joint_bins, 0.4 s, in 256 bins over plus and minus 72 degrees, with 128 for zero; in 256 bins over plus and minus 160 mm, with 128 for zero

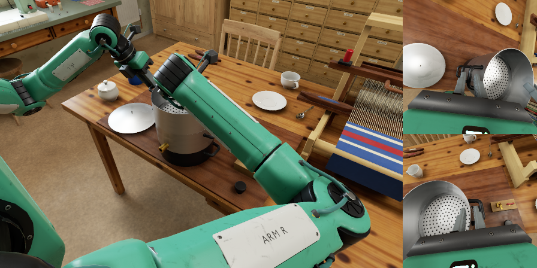R joints 67 21 -73 112 -146 95 73, 604 -4 236, 63 6 -78, 10 -100 0, 19. L joints 38 38 -29 120 -129 97 56, 584 218 230, 43 -22 -87, 10 -95 29, 19. Torso joints 643. Base. Camera 161 -357 661, 55 48 -68, 65 -76 0

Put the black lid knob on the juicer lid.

135 131 126 135 136 132 134 43 149 129 113 130 139 140 145 45 129 128 128 128
